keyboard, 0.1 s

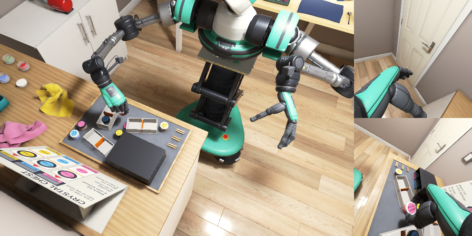R -237 871 589, 0 100 1, 66 1 -75, 18, tips 15 24 124, 15 69 126, 6 45 64, -10 41 57, -22 41 52. L 288 682 372, -63 65 -42, -66 -17 73, 96, tips 15 12 123, 21 -106 124, 4 -106 125, -13 -107 122, -28 -104 102. Base. Camera 976, 0 85 53, 100 0 0

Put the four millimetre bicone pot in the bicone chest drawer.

R> d13 f1 s11 q2 x15
